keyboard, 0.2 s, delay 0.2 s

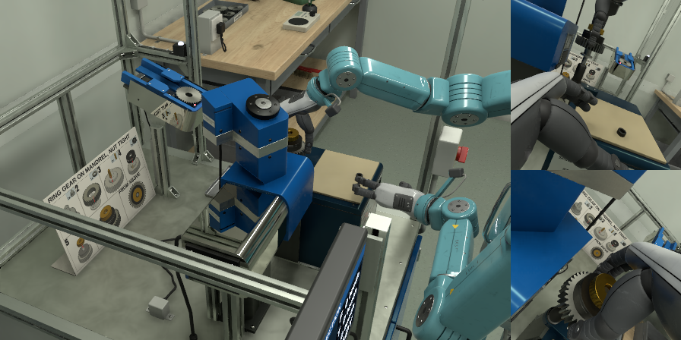R 76 663 1033, 1 100 0, -94 1 33, 68, tips 15 5 125, 21 89 125, 4 88 126. L 289 752 1006, -7 38 92, 99 11 3, 90, tips 16 6 124, 21 -100 126, 4 -99 126. Base. Camera 1030, 0 58 82, 100 0 0

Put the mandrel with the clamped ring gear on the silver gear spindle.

R> a1 f5 x15
